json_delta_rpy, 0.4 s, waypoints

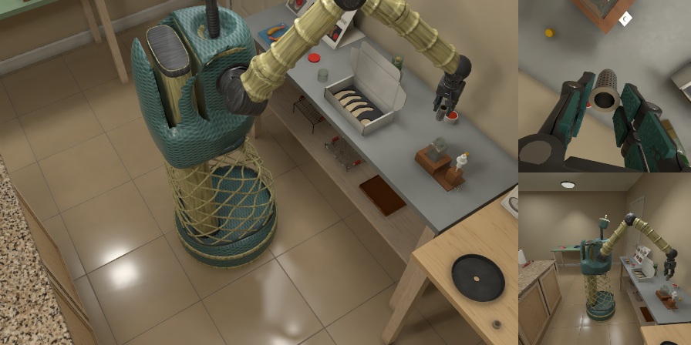R 751 -500 207, 19 12 -97, -54 84 0, 35. Base. Camera -401 -1418 1569, 24 55 -80, 91 -42 -2

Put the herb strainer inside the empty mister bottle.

{"arm": {"position": {"x": -61.9, "y": -90.8, "z": 26.3}, "rotation": {"roll": 0.0, "pitch": 0.5, "yaw": 11.6}, "grip": 0.26}}
